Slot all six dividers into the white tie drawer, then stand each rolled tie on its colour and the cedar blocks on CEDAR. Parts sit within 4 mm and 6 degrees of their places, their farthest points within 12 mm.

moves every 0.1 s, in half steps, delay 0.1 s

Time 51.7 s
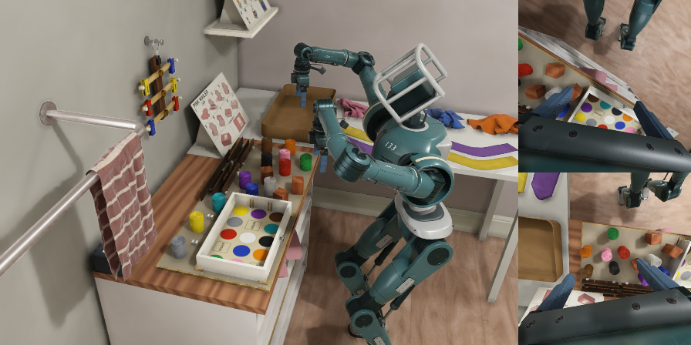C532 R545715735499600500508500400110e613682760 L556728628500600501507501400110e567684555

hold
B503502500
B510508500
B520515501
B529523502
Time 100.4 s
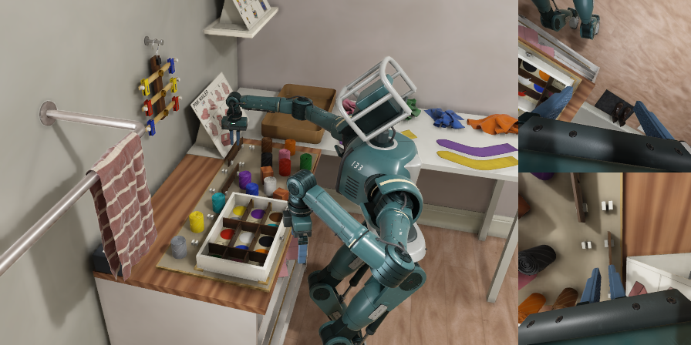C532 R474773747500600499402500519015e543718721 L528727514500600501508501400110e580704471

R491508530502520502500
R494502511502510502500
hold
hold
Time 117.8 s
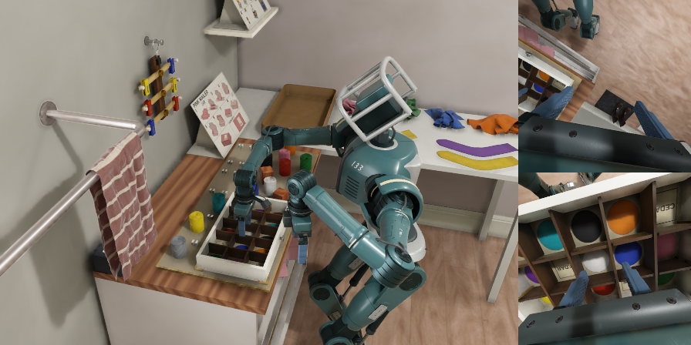C532 R484776602500600499472499404061e514722672 L528727514500600501508501400110e580704471

R450484595
R448488595
R448492595
R448496595
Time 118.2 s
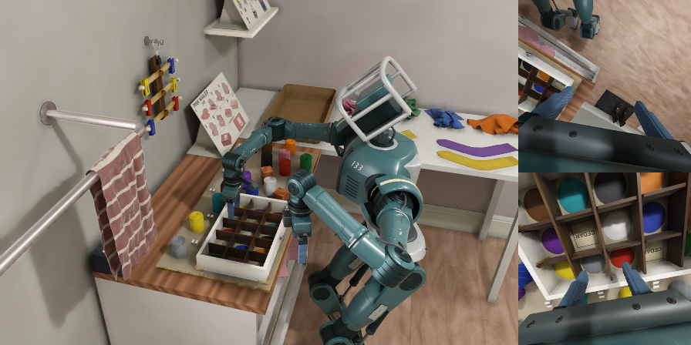C532 R473773622500600499472499404061e517720684 L528727514500600501508501400110e580704471

R448498595
R450502591502500502500
R458506579
R466508561
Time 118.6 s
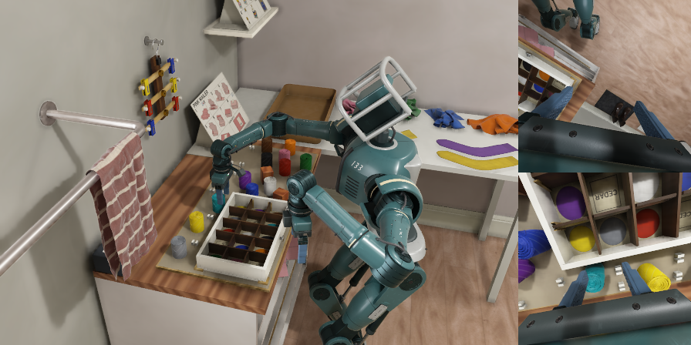C532 R463773641500600500472500404061e520720691 L528727514500600501508501400110e580704471

R482506534
R494502511
hold
hold
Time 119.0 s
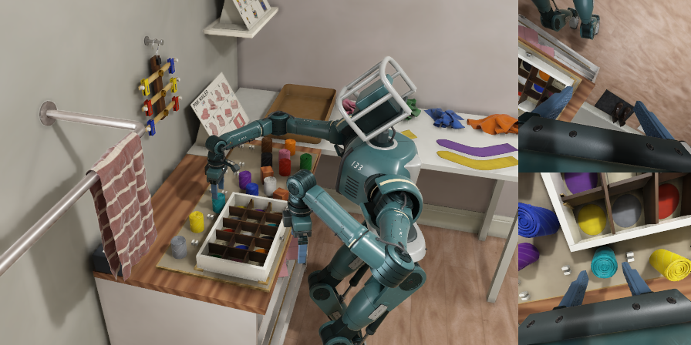C532 R460774648500600500472500404061e520720692 L528728514500600501508501400110e580704471

R500518500
R500536500
R502542500
R502534500498500500500
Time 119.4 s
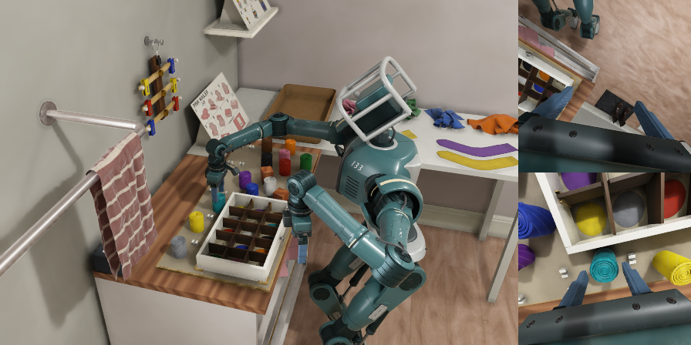C532 R460780648500600500472500404061e520722692 L528728514500600501508501400110e580704471

R500518500
hold
R500500500
hold
R500500500500500500480
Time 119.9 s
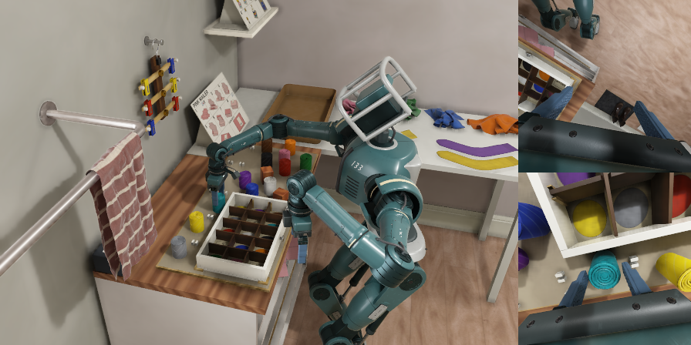C532 R460782648499600500472499404061e521724692 L528728514500600501508501400110e580704471

hold
R500498500
hold
hold
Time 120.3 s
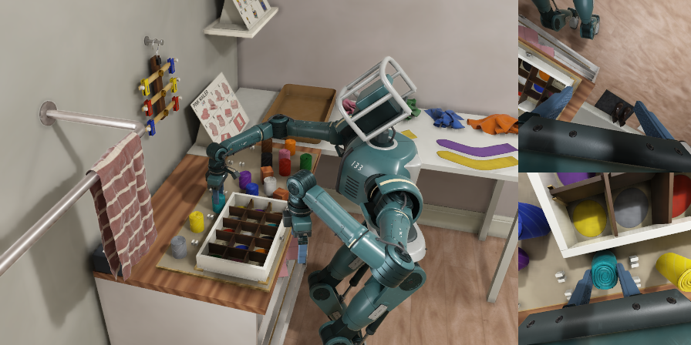C532 R460782648499600500472499404042e521723692 L528728514500600501508501400110e580704471

hold
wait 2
R500476500
R500450500
R502416498
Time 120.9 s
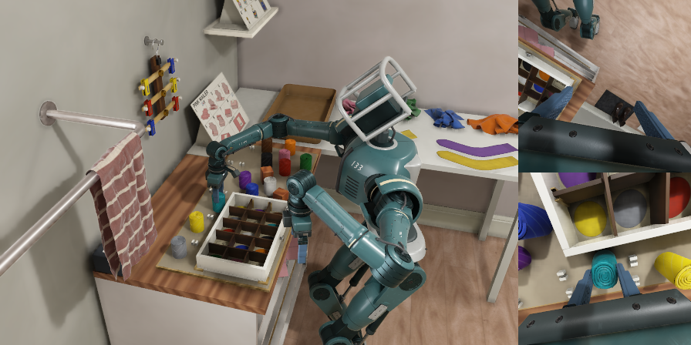C532 R460777648499600499472499404041e521721692 L528728514500600501508501400110e580704471

R507398495
R533404478
R560426461502500498500
R582452448
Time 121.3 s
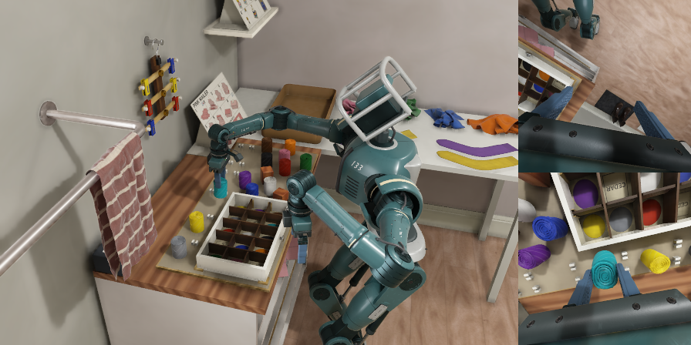C532 R466758643500600499472499404041e521713694 L528728514500600501508501400110e580704471

R591476443
R597494440e506496511
R597504440e500498500
R597514440e497502494
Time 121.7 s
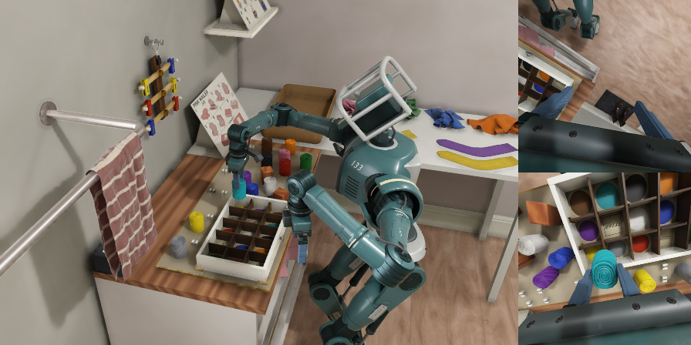C532 R486755631500600500472500404041e522712695 L528727514500600501508501400110e580704471

R596522438
R594526438
R591530443
R571532456
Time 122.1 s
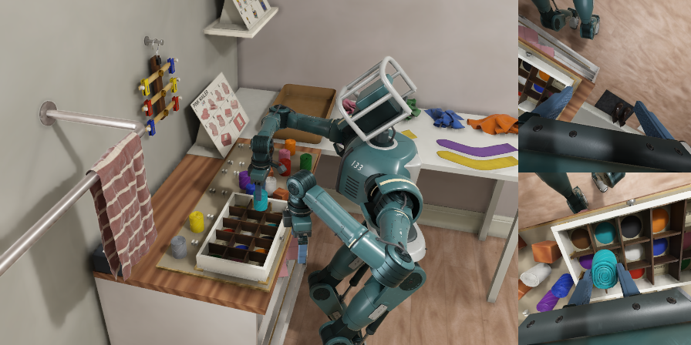C532 R506760618500600500472500404041e520714691 L528728514500600501508501400110e580704471

R548530471
R524520485
hold
hold
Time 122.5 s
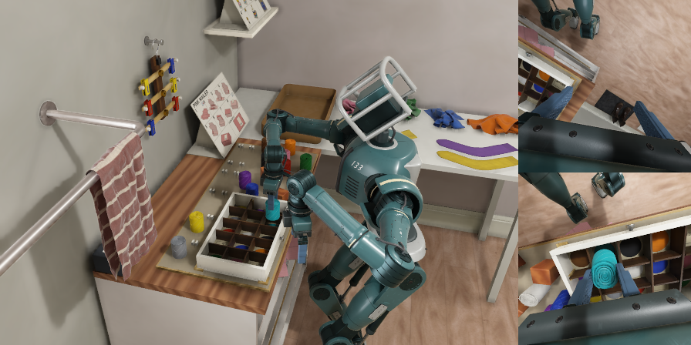C532 R512764614500600500472500404041e519716688 L528728514500600501508501400110e580704471

hold
hold
hold
hold
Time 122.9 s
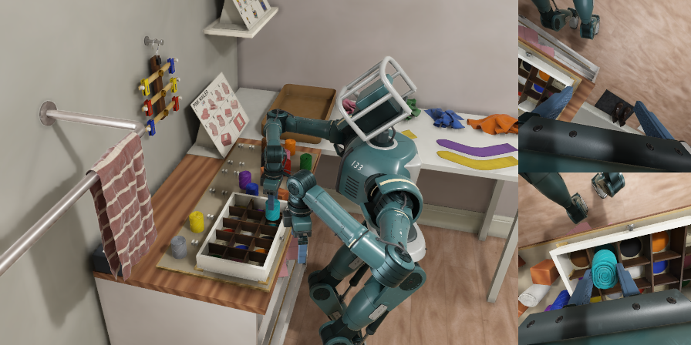C532 R512764614500600500472500404041e519716688 L528728514500600501508501400110e580704471

R498526498
R498552498
R500562498498500500500
R500554498
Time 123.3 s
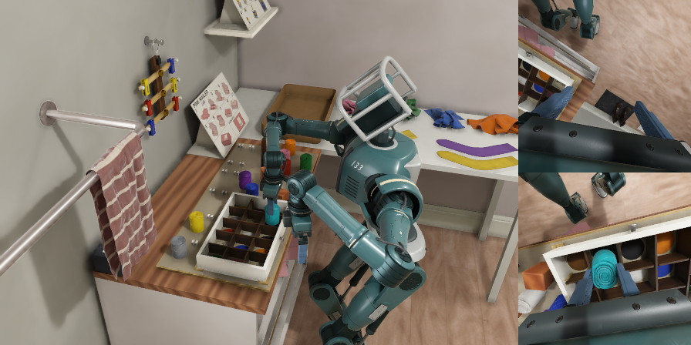C532 R512773614500600500472500404041e519721688 L528728514500600501508501400110e580704471

R500542500
R500530500
hold
R500504500
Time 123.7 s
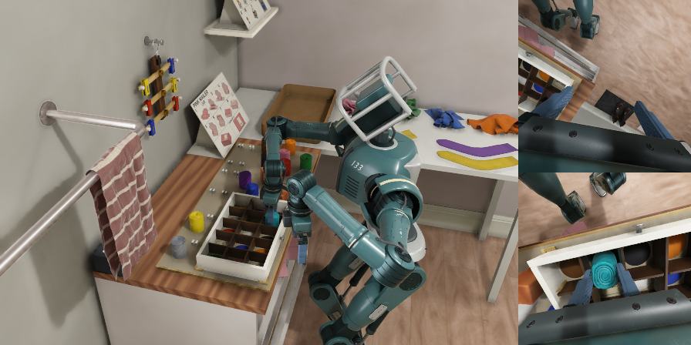C532 R512780614500600499472499404041e519724689 L528728514500600501508501400110e580704471

hold
hold
R500500500500500500520
hold
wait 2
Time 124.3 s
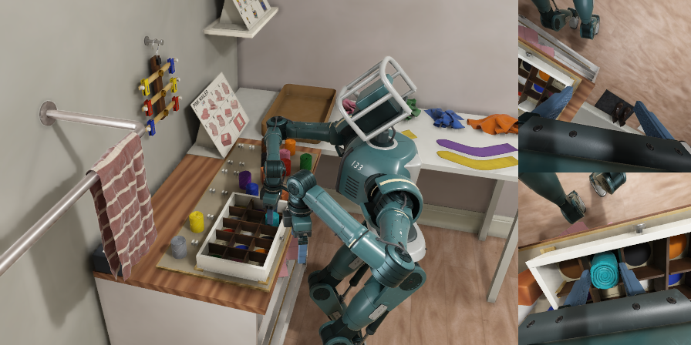C532 R512780614500600499472499404055e519724689 L528728514500600501508501400110e580704471

hold
hold
R500488500
R500464500
R494442513500502500500
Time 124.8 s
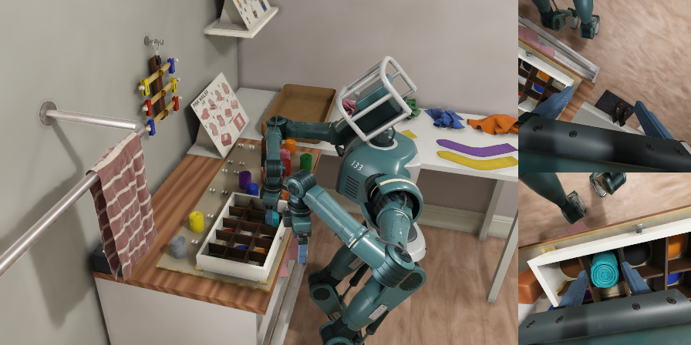C532 R512776614500600499472499404061e519723689 L528728514500600501508501400110e580704471

R488430535500504500500
R479438561502506500500
R470460581502506500500
R464484592500506500500
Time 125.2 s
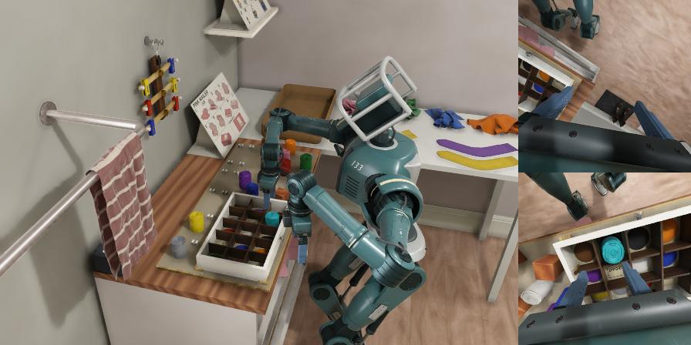C532 R508764625500600500468500405061e523717698 L528728514500600501508501400110e580704471

R463498598500506500500
R465510598500506500500e550498564
R465516596500506500500
R464522594502506500500
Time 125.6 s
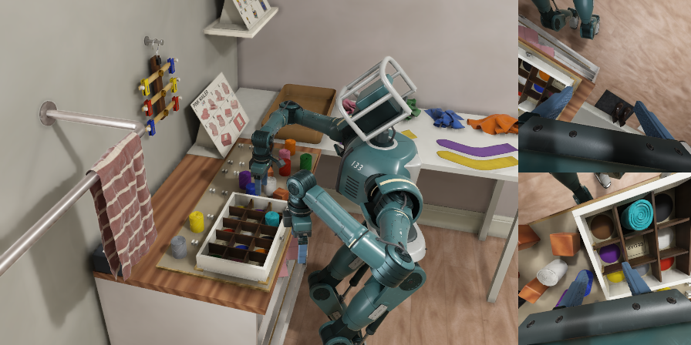C532 R501765643500600499465499406061e532717709 L528728514500600501508501400110e580704471

R466528594502506500500
R470534583500506500500
R477536565500506500500
R485528541
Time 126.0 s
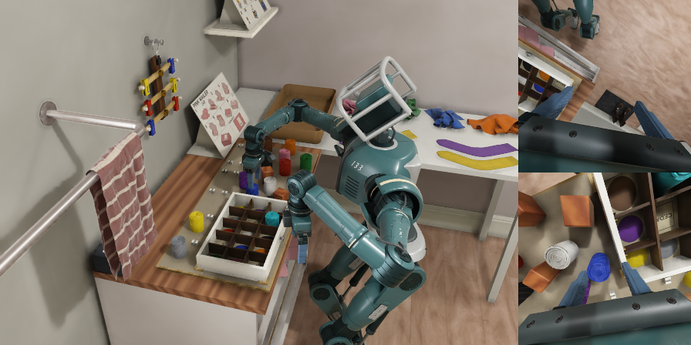C532 R494772663500600499460499408061e543719720 L528727514500600501508501400110e580704471

R493514518
hold
R500500498
hold
hold
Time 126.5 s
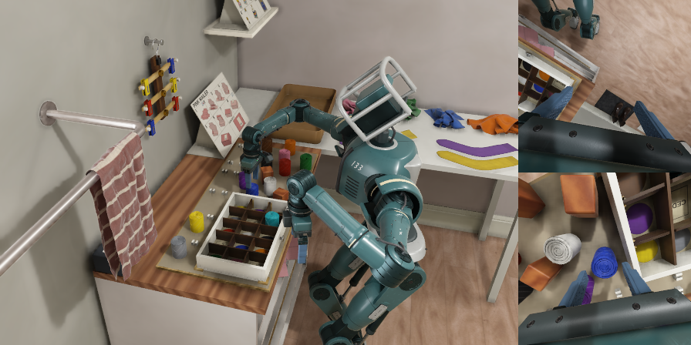C532 R493774665500600500460500408061e544720721 L528728514500600501508501400110e580704471

R500518500
R502536500
R502540500500502500500
R500532498
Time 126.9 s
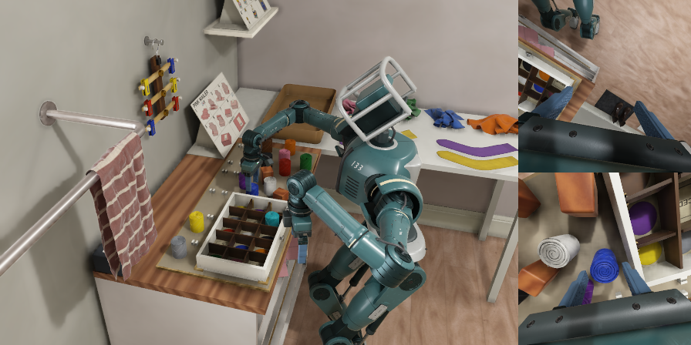C532 R493780665500600500459500409061e544722721 L528728514500600501508501400110e580704471

R500518500
hold
R500500500
hold
R500500500500500500480
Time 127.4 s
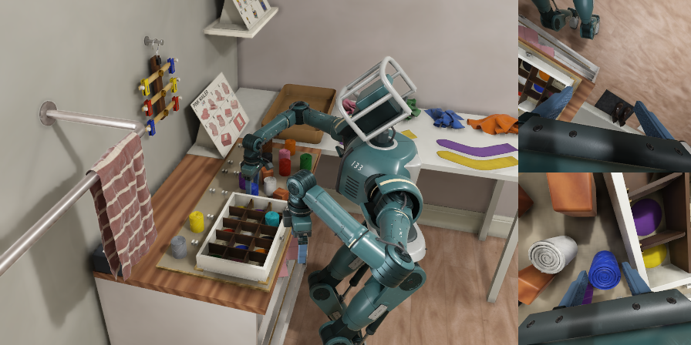C532 R493782665500600500459500409061e544722720 L528727514500600501508501400110e580704471

R500498500
hold
hold
R500498500500500500497
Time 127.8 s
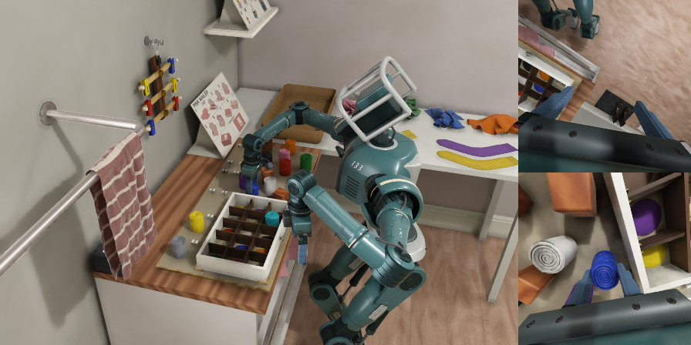C532 R493782665500600500459500409042e544722720 L528728514500600501508501400110e580704471

hold
hold
R500480500
R500454500
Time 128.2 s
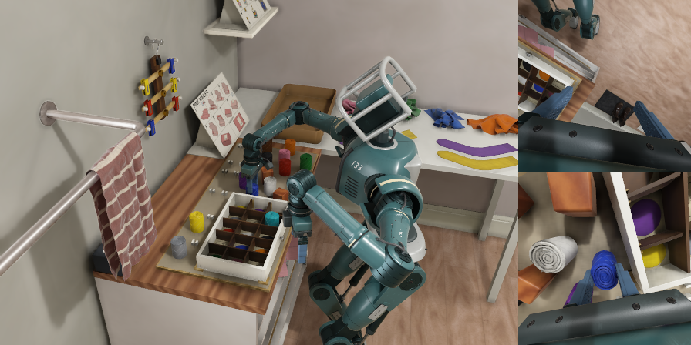C532 R493781665500600500459500409039e544722721 L528728514500600501508501400110e580704471

R499426496
R497412486e489468494
R494428454e465468474
R490454423
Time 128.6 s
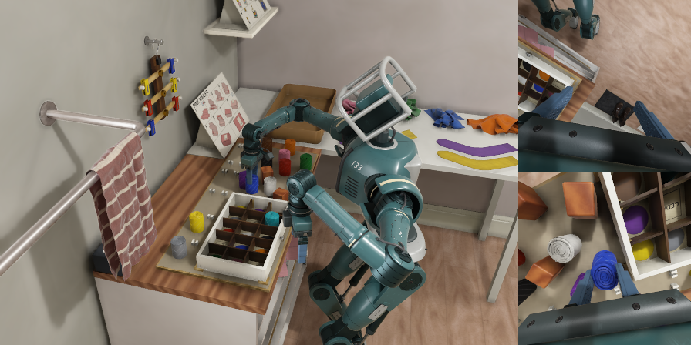C532 R493766663500600499459499409039e541716718 L528727514500600501508501400110e580704471

R488476401
R487484397
R489492396
R487494397
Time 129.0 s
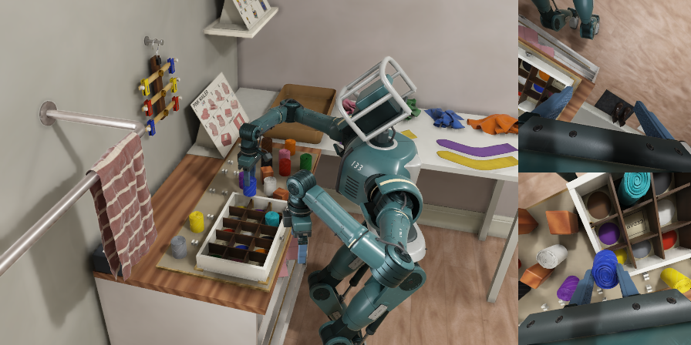C532 R490761643500600500459500409039e527715704 L528728514500600501508501400110e580704471

R487498397
R487498397
R487500397
R487502397
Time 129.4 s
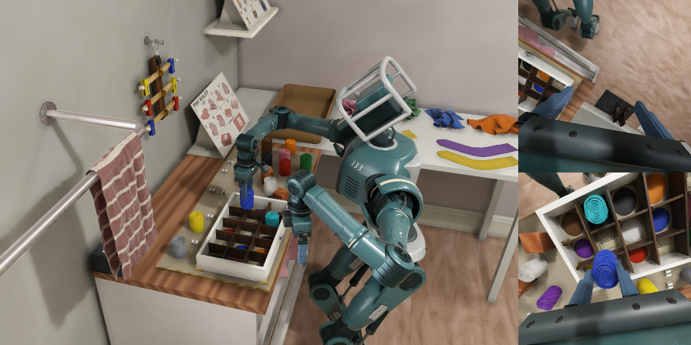C532 R488760623501600500459500409039e520714690 L528727514500600500508500400110e580704471

R489504396500498502500
R489504396
R487508397
R488512401
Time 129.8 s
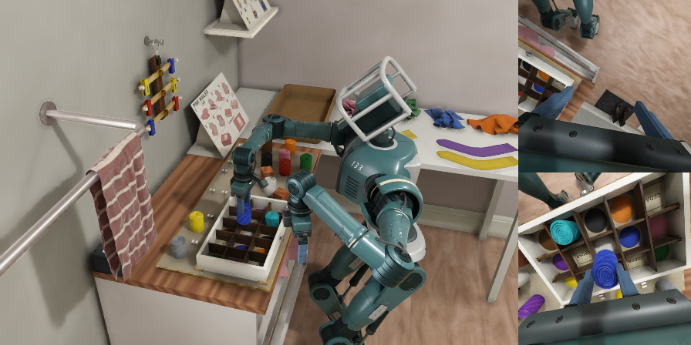C532 R485761599500600500460500408039e513714664 L528727514500600500508500400110e580704471

R491516420
R494518446
R495512474
hold
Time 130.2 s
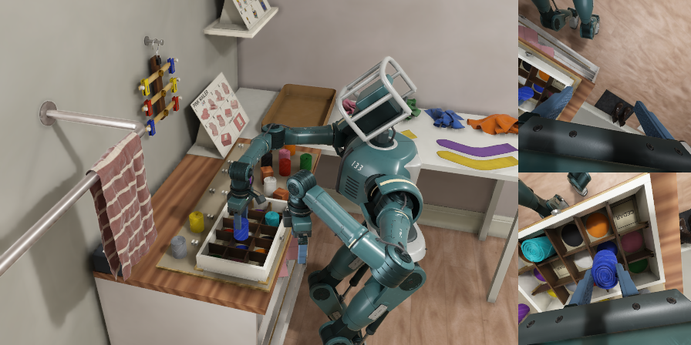C532 R483764584500600500460500408039e513715652 L528728514500600501508501400110e580704471

hold
hold
R500500500
R500504500
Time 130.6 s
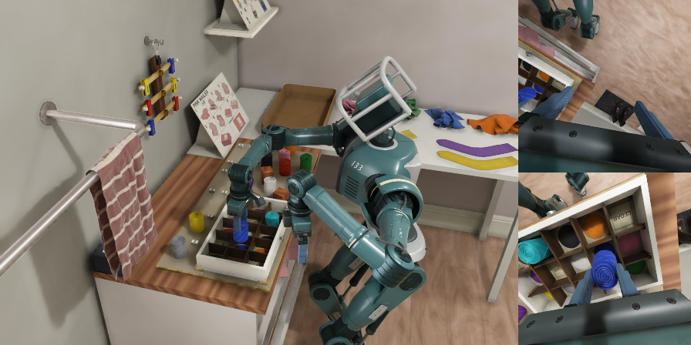C532 R483765583500600500460500408039e513715652 L528728514500600501508501400110e580704471

R502526498
R502550498
R502562498498500498500
R500558500
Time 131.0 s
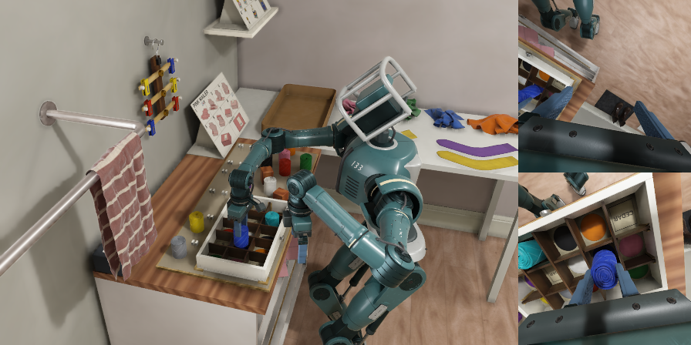C532 R484773583500600499460500408039e513719652 L528728514500600501508501400110e580704471

R500542500
R500528500
R500514500
hold
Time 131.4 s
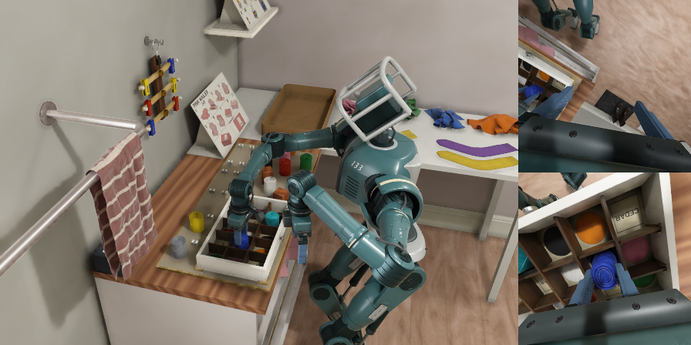C532 R484780583500600499460499408039e514723652 L528728514500600501508501400110e580704471

hold
R500500500500500500522
hold
hold
hold
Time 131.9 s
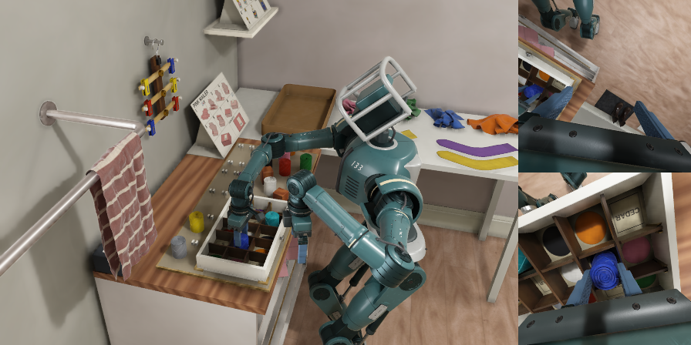C532 R483780583500600499460499408054e514723652 L528728514500600501508501400110e580704471

hold
hold
R502496500
R500474500
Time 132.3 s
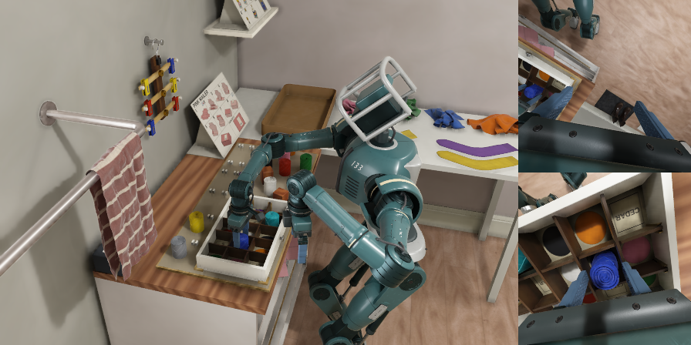C532 R484780583500600499460499408061e514723652 L528728514500600501508501400110e580704471

R501448504
R509436529
R519440560
R524460589
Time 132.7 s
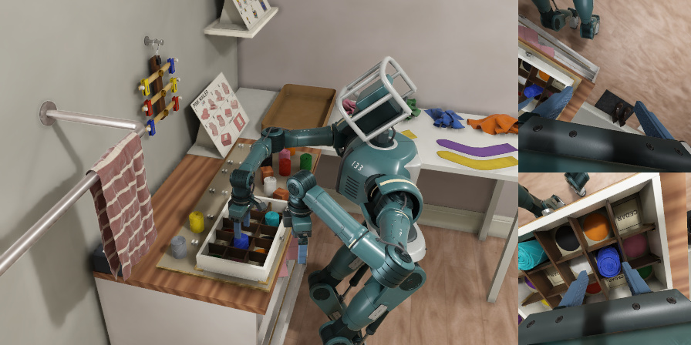C532 R485768589500600499460499408061e513717659 L528728514500600501508501400110e580704471

R529482602
R532496608
R534502608
R534506608
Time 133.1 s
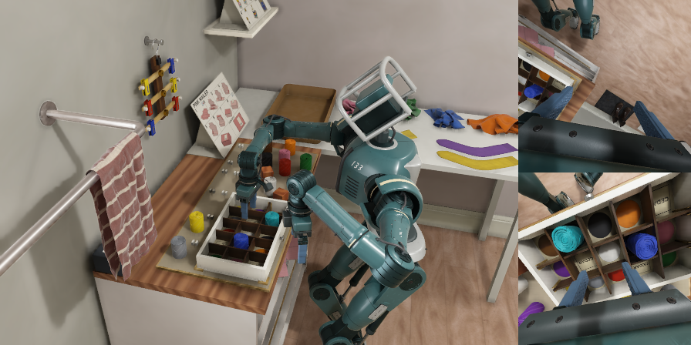C532 R492766611500600499460499408061e516717682 L528728514500600501508501400110e580704471

R532508610
R532510610
R534512608e558496595
R534512608e568498593
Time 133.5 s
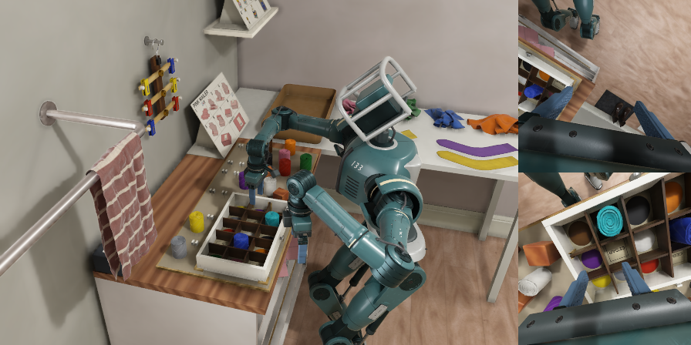C532 R499768634500600499460499408061e527717704 L528728514500600501508501400110e580704471

R532512608e575500588
R532514608
R532514606
R534516606
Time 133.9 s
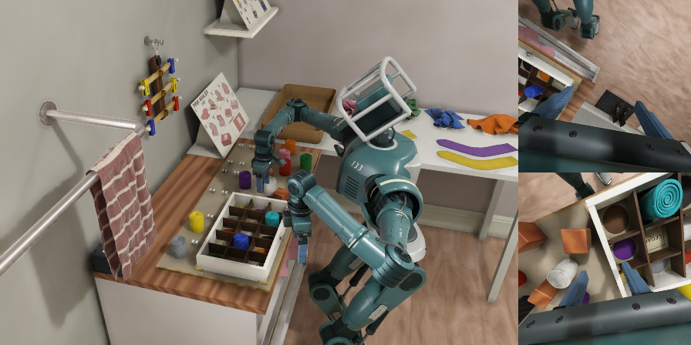C532 R506770656500600499460499408061e544718721 L528727514500600501508501400110e580704471

R533516604
R526516589
R520516567
R511510539
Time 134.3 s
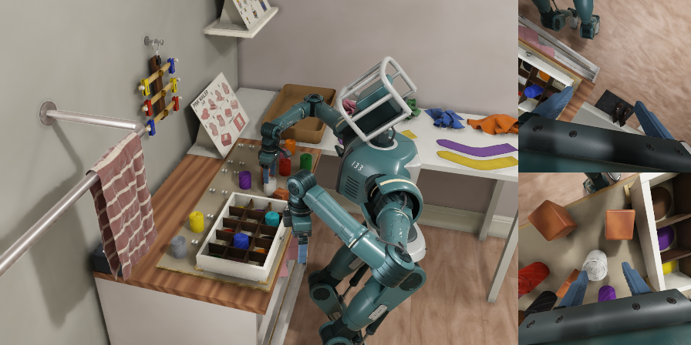C532 R512774675500600499460499408061e562718731 L528727514500600501508501400110e580704471

R504504513
hold
hold
R498518500
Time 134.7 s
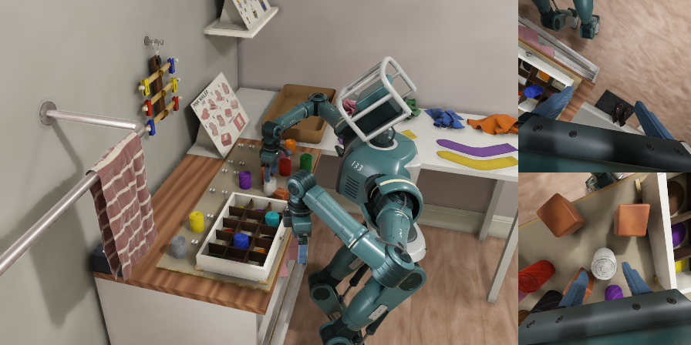C532 R512774677500600499460499408061e564718732 L528728514500600501508501400110e580704471

R498536502
R498540502502502500500
R498532500
R500518498
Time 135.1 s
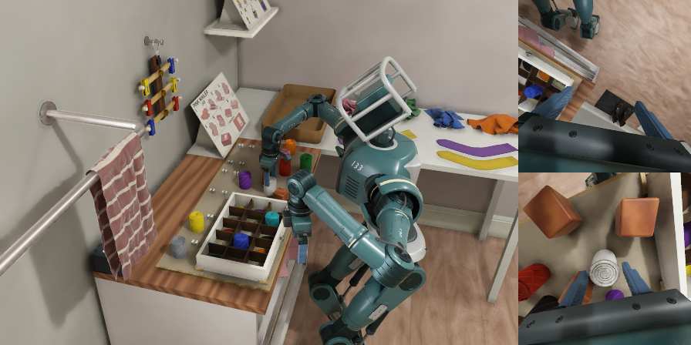C532 R512781677500600500459500409061e563719731 L528727514500600501508501400110e580704471

hold
R500500500
hold
R500500500500500500480
R500498500
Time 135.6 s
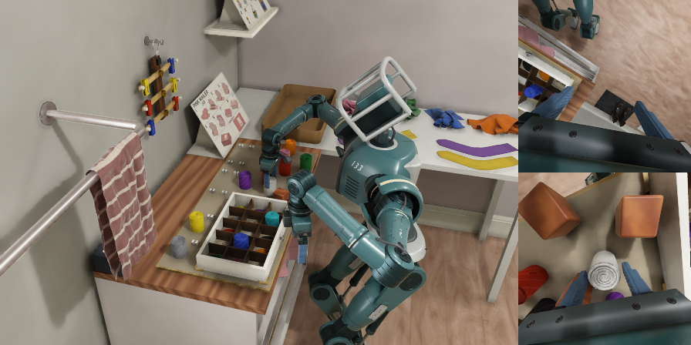C532 R512782677500600500459500409058e563720731 L528728514500600501508501400110e580704471

hold
hold
hold
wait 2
R500476500
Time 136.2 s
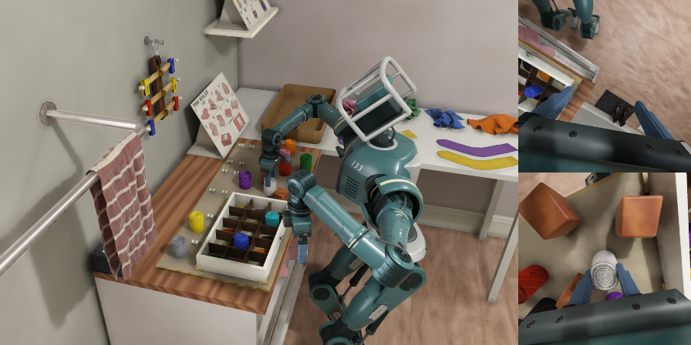C532 R512782677500600500459500409041e563720731 L528728514500600501508501400110e580704471

R499452496
R492430479500502502500
R486422456500506500500
R479432431500508500500e429482468
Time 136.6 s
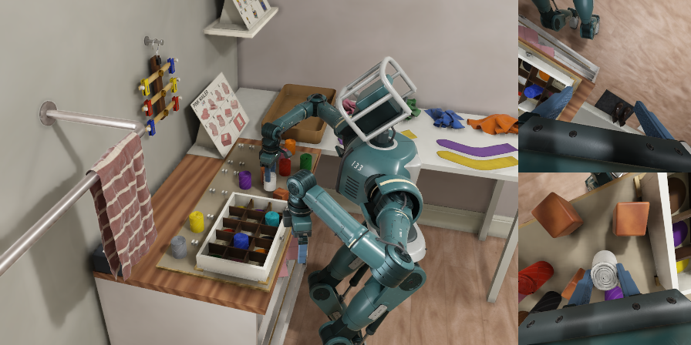C532 R511771674499600500458500409041e559718730 L528727514500600501508501400110e580704471

R472452412500510500500e412484455
R468470402500510500500e408490440
R469482398500508500500e408494429
R469488396500508500500e416494428
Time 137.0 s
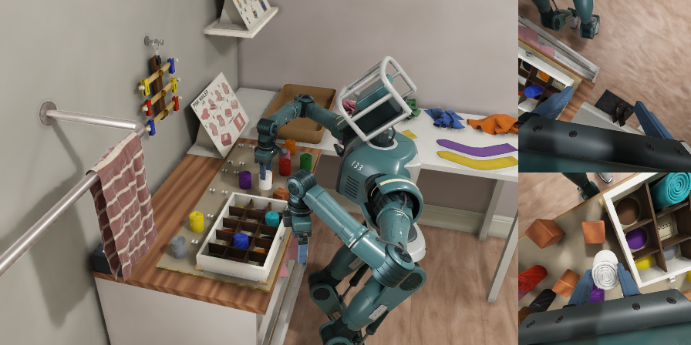C532 R505762656500600500452500412041e540715718 L528728514500600501508501400110e580704471

R469494396500508500500e423494423
R469500396500508500500
R469502396498508500500
R469504396498510502500
